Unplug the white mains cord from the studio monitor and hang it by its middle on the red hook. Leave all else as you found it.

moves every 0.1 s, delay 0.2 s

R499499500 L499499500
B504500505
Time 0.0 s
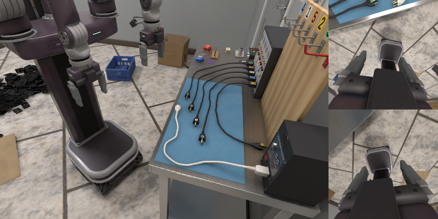C541 R434607386500600500436500423094e419482393 L488593436500600500435500424094e465473456

B514500516
R501500500 B528501531
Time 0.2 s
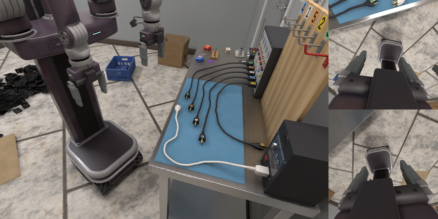C541 R434607386500600500436500423094e419482393 L488593436500600500435500424094e465473456

B540502545
B550502557
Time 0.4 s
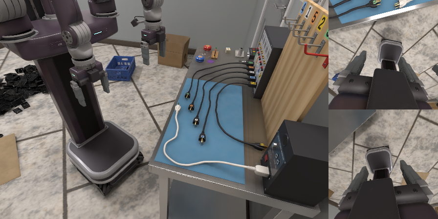C541 R439607386500600500438500421094e422482392 L491593437500600500438500422094e468473456

B556503564
B558503566
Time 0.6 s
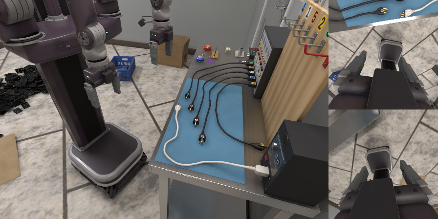C541 R453607383500600500444500417094e433482389 L501593439500600500444500417094e474473456

B554503562
B548503555
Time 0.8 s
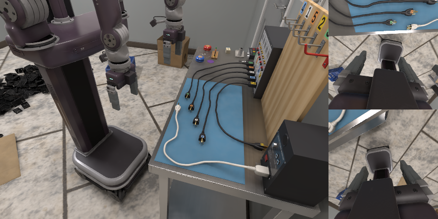C541 R471607382500600500453500412094e450482386 L513593442500600501452500412094e484473457

B540502545
B528501532
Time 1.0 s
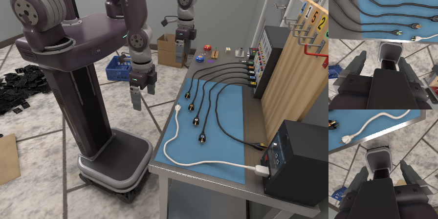C541 R483607382499600500459500409094e466482385 L521594445499600501459500409094e493473458

B513500516
hold
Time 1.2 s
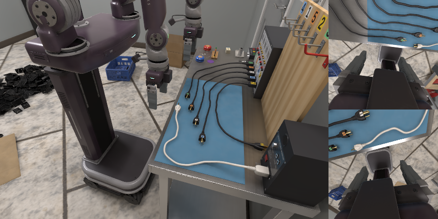C541 R496607384499600500466500406094e478482385 L529593450499600500465500406094e500473461

hold
hold
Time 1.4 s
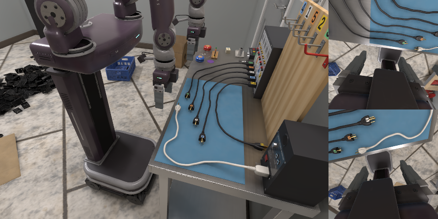C541 R501607385499600500469500405094e483482386 L532594452499600500468500405094e503473462

hold
hold
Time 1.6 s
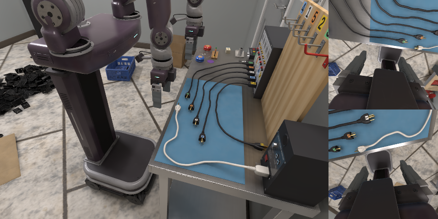C541 R499607386500600500469500405094e483482386 L531593452500600500468500405094e503473462

hold
hold
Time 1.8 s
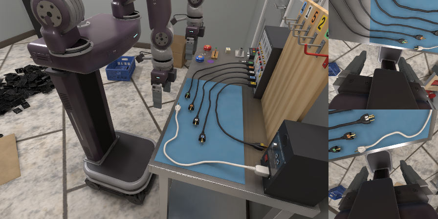C541 R500607385500600500469500405094e483482386 L532593452499600500468500405094e503473461

hold
hold
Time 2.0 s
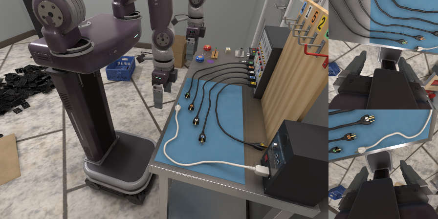C541 R500607385499600500469500405094e483482385 L532593451499600500468500405094e503473461

R507499493
R515499484
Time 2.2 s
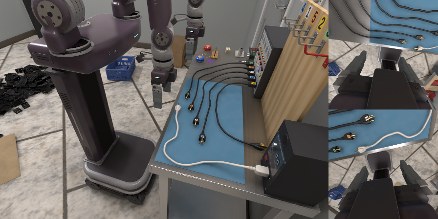C541 R500607385500600500469500405094e483482386 L531593452499600500468500405094e503473461

R523499474500500499500
R530499467499500498500
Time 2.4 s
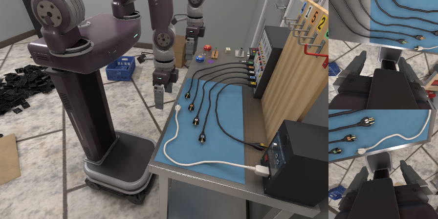C541 R502607383500600500469500405094e483482385 L532593452499600500468500405094e503473461

R534498464499500498500
R535499463499500498500
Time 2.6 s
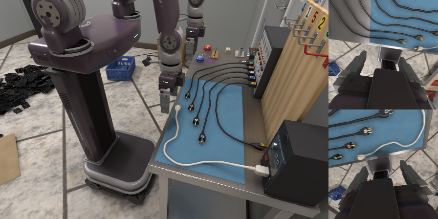C541 R508607377500600500469500405094e485483381 L532593452499600500468500405094e503473461

R537500461499500498500
R538501460498500497494
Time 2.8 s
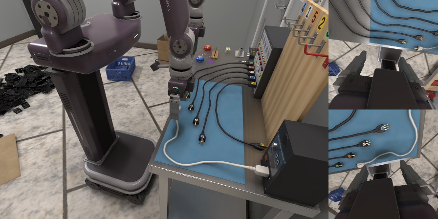C541 R516606369501600500469501405094e486485376 L532593451499600500468500405094e503473461

R536502462497499494500
R533502465497499491493
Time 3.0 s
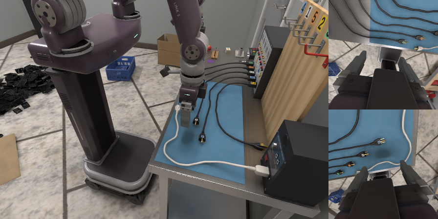C541 R524607360503600500469501405094e488488371 L532593452499600500468500405094e503473461

R534502465496499490500
R535503465496500490495
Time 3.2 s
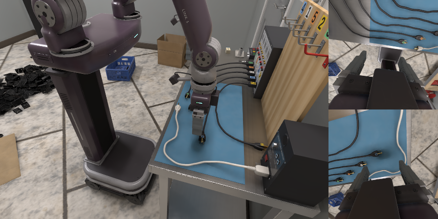C541 R532608352507600498470500405083e490492367 L532593451499600500468500405094e503473461

R535504464496500490500
R536504463496499490496
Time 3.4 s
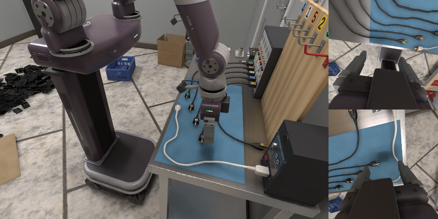C541 R540608344514599496470500405078e491495363 L531593451499600500468500405094e503473461

R533503466497499491500
R530503469497500491497
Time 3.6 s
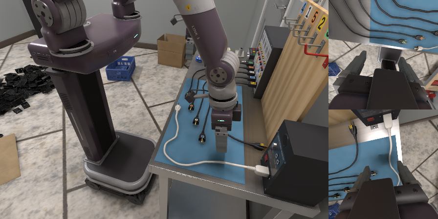C541 R546609338519598494470500405078e493500359 L532593451499600500468500405094e503473461

R525502475497500492500
R519501481497500494500
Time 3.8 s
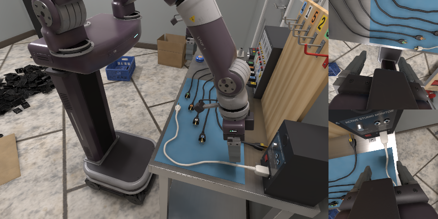C541 R555610329527596492471501404071e494505356 L532593451499600500468500405094e503473461

R513501487498500496500
R508500492499500497500
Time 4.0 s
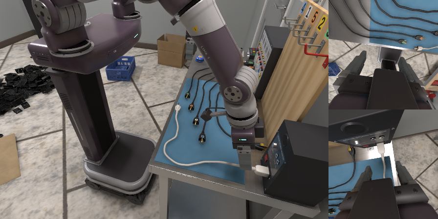C541 R560611324531595491471500404071e495509353 L532593451499600500468500405094e503473461

R503499497
hold
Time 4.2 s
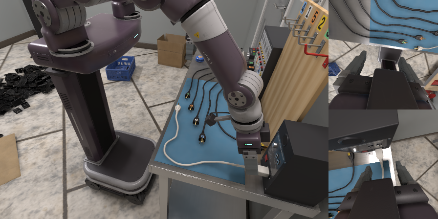C541 R562611321533594490471500404071e495512352 L532593451499600500468500405094e503473461

hold
hold
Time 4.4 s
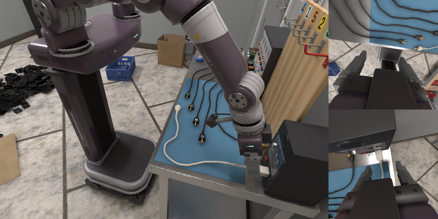C541 R563611321534593490471500404071e495513352 L532593451499600500468500405094e503473461

hold
hold
R499498501
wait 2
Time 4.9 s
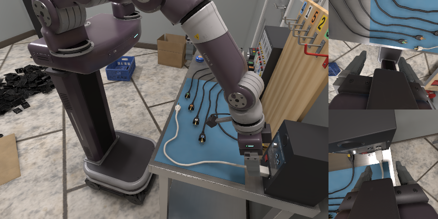C541 R563611321534593490471500404071e495513352 L532593451499600500468500405094e503473461

hold
R502503501500500499492
R507508502499500498475
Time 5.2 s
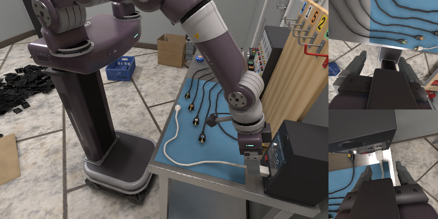C541 R563611321534593490471500404071e495513352 L532593451499600500468500405094e503473461

R513514502499500497500
R515519502499500497500
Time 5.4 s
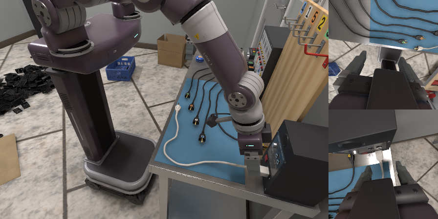C541 R563612321535593490471500404071e495514352 L532593451499600500468500405094e503473461

R513518502499500497500
R510515501
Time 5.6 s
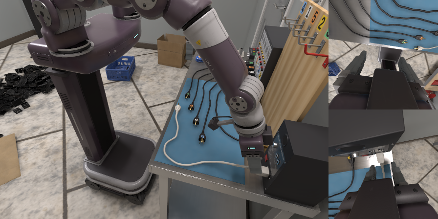C541 R566615321537592489471500404046e497518352 L531593451499600500468500405094e503473461

R506512499
R504509499
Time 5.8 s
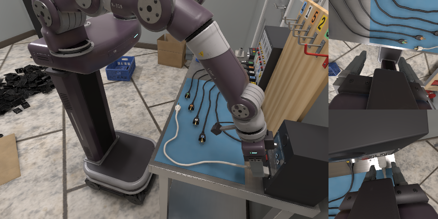C541 R569619322538592489471500404046e498523352 L532593451499600500468500405094e503473461

R502505499
R501503500
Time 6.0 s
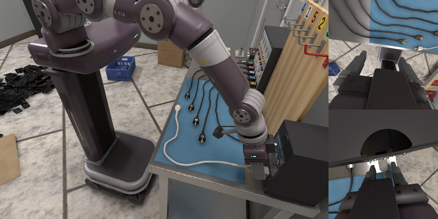C541 R571623321538592489471500404046e499527352 L532593451499600500468500405094e503473461

hold
hold
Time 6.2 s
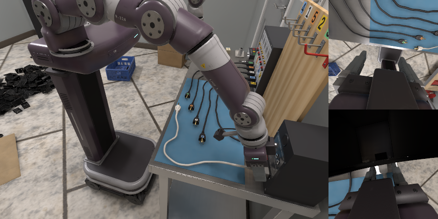C541 R572624321539592489471500404046e499529352 L532593451499600500468500405094e503473461

R500498500500500500460
R499498500500500500460
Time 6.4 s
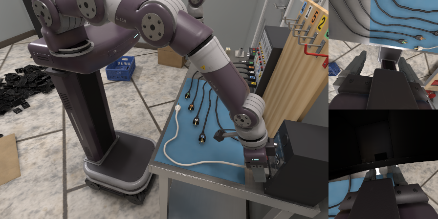C541 R572625321539591488471500404046e499530352 L532593451499600500468500405094e503473461

R499499501500500500472
hold
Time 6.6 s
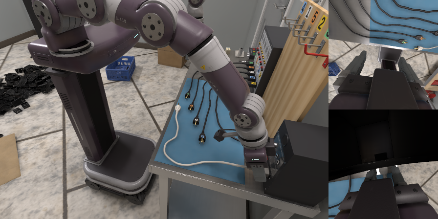C541 R572624321539591488471500404028e499530352 L532593451499600500468500405094e503473461

hold
hold
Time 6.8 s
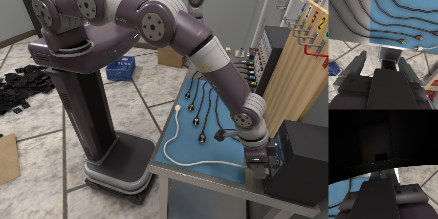C541 R572624321539591488471500404023e499530352 L532593451499600500468500405094e503473461

R496499502
R492499502499499499500
R486499504
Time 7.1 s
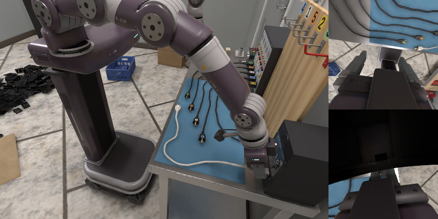C541 R572624321539591488471500404023e499530352 L532593451499600500468500405094e503473461

R480498506499500499500
R475500508500500501500
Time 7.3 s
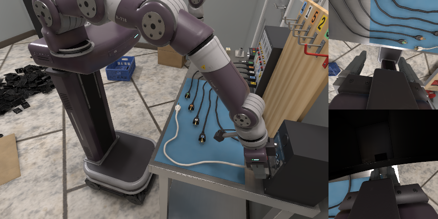C541 R572625321540591488471500404023e499529352 L532593451499600500468500405094e503473461

R473502509
R476509509503499507500
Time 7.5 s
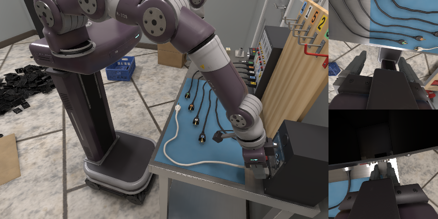C541 R572625321542590487472500404023e498526352 L533594451499600501468500405094e503473462

R491514503503500510500
R500517500503500510500
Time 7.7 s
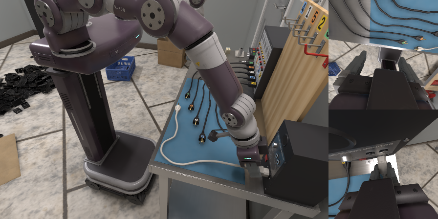C541 R567625323541590488472500404023e497524352 L532593451499600500468500405094e503473462

R501513500502500507500
R499507501501500504500
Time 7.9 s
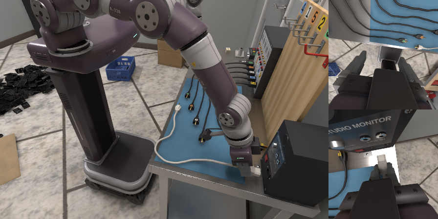C541 R563628324534593490472500404023e498527352 L530593452500600500468500405094e503473461

R498502501501500502519
R498499501500500501500
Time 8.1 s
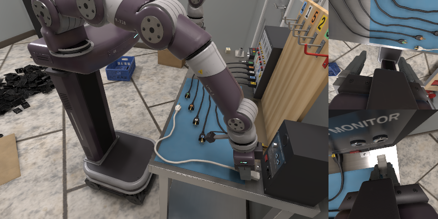C541 R564632323529595492472500404023e499532352 L532593451499600500468500405094e503473461

hold
hold
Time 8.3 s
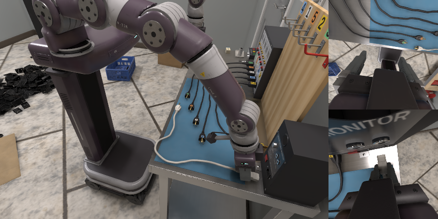C541 R564632323527596492472500404023e499534352 L532593451499600500468500405094e503473461

hold
hold
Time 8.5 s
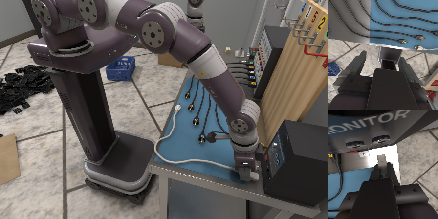C541 R564632324526596492472499404023e499534352 L531593451499600500468500405094e503473461

hold
hold
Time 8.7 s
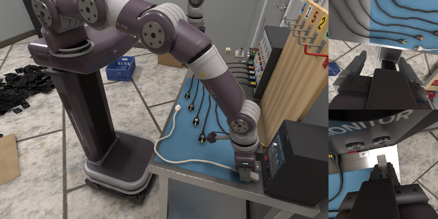C541 R564632324526596492472499404038e499534352 L532593451499600500468500405094e503473461

hold
hold
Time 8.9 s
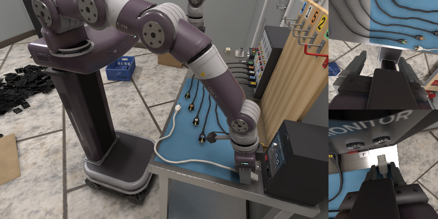C541 R564632324526596492472500404042e499534352 L532593451499600500468500405094e503473461

R495490502501500501500
R489480503501501503500
R480471505502502504500
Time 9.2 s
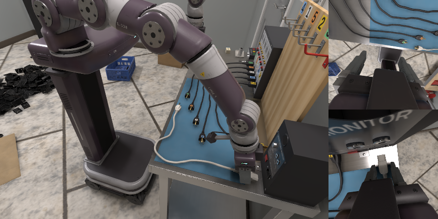C541 R564632324526596492472500404042e499534352 L532593451499600500468500405094e503473461

R472468507502503505500
R463476509502503506500
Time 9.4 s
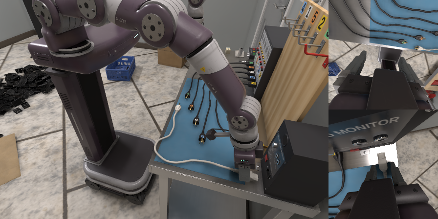C541 R562628324524597492471500404042e499529352 L532593451499600500468500405094e503473461

R455486510502503507497
R449493510503502507500
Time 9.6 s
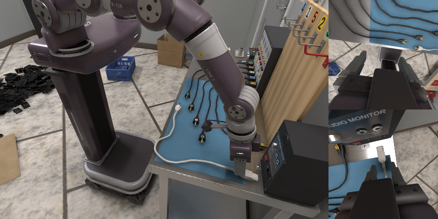C541 R558623325522597493470500405042e497519352 L532593451499600500468500405094e503473461

R446496510503502507500
R445497510503503507500
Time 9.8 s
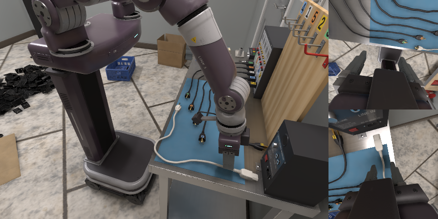C541 R547619327517598494467500406039e495511352 L531593451499600500468500405094e503473461

R446497511502503506500
R448497511502502506500
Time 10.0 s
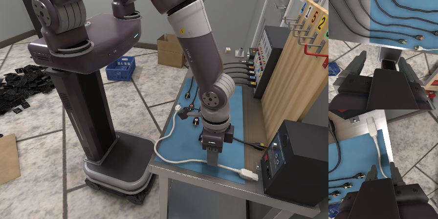C541 R536618329512599496466501406039e491505352 L532593451499600500468500405094e503473461

R452498510502502506497
R461498508502502505500
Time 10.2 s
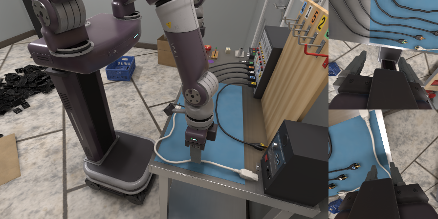C541 R524618331508600497463501407039e488501351 L532593451499600500468500405094e503473461

R469498506502501504500
R478498504501501503500
